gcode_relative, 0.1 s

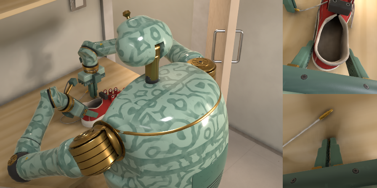R 580 -211 20, -1 1 -100, -7 -100 -1, 4. L 464 -81 59, -5 -74 -67, -100 7 -1, 63. Base. Camera -557 746 1041, 55 -61 -57, -75 -66 -1

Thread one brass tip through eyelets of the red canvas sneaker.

T1 G91 G1 X0.5 Y-0.1 Z0.3 A0.0 B0.0 C0.0 S14.5
T2 G91 G1 X0.0 Y0.0 Z0.0 A0.0 B0.0 C0.0 S53.6
